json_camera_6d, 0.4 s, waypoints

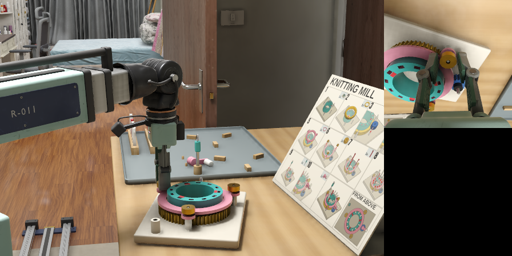R -63 113 1227, 1 97 25, -20 -24 95, 31. Base. Camera 479, -1 -97 -24
{"arm": {"position": [-0.063, 0.113, 1.227], "rotation": [-0.979, 0.061, -0.195, -0.204, -0.239, 0.949], "gripper": 0.031}, "base": [0.000, 0.000, 0.000]}

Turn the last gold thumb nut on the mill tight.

{"arm": {"position": [-0.063, 0.112, 1.227], "rotation": [-0.979, 0.060, -0.192, -0.201, -0.240, 0.950], "gripper": 0.000}, "base": [0.000, 0.000, 0.001]}
